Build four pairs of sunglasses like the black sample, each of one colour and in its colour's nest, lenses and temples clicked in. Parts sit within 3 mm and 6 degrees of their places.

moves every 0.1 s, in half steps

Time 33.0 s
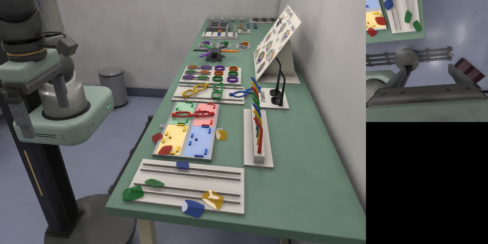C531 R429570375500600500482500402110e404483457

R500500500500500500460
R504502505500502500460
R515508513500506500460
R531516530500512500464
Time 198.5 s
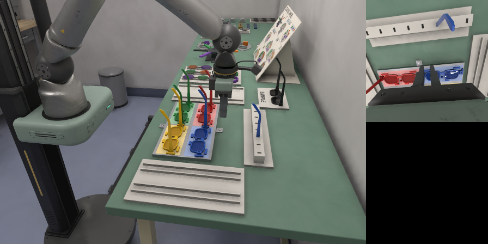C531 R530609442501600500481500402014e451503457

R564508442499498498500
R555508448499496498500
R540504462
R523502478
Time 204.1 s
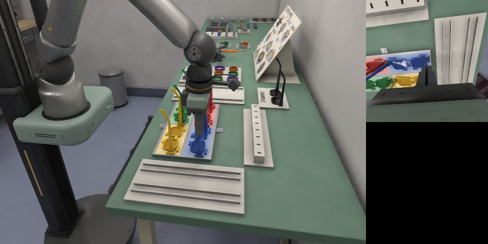C531 R508608416499600500481500402003e440498447

R500516500
R500516500
R500518500
R500516500
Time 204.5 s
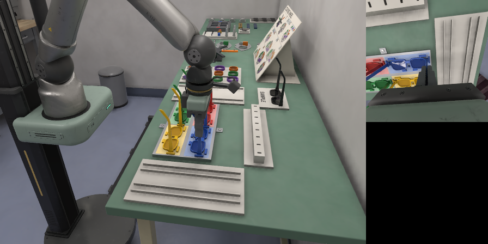C531 R508609416499600500481500402003e440499447

R500508500
R500502500
R500500500
hold
hold
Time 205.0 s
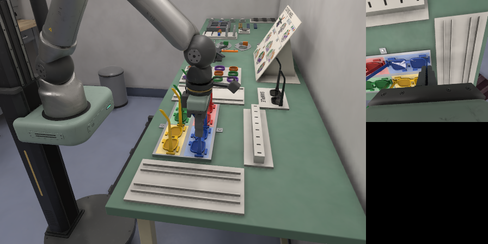C531 R508609416499600500481500402003e440499447

R500500500500500500511
hold
hold
hold
R504500500
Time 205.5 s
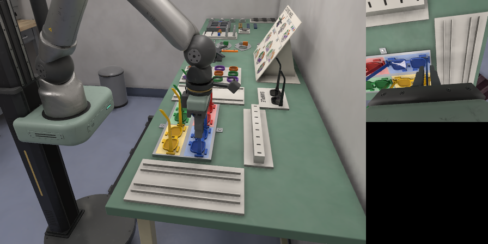C531 R508609416499600500481500402014e440498447

R514500498
R532500494
R555498490
R566486489
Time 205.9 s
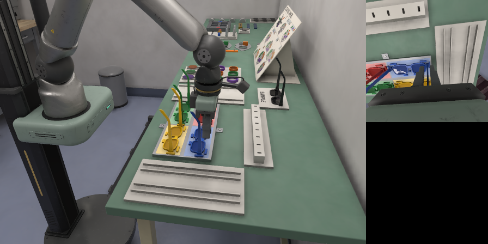C531 R515608415499600500481500402014e445502446

R566464489
R553438491500500500540
R535420495500500500540
R520416495499500498531
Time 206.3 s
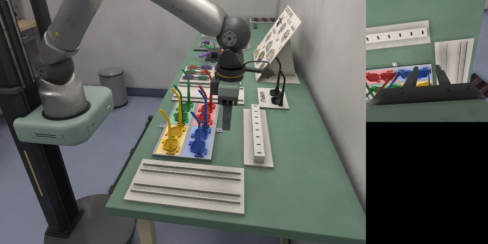C531 R526598413499600500481500402044e449505445

R512422497
R508440498
R504462500
R502480499
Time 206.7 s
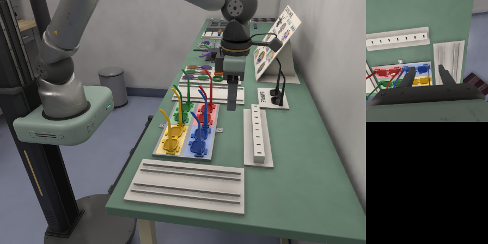C531 R528582412500600500481500402060e447503447

R502492499
hold
hold
hold
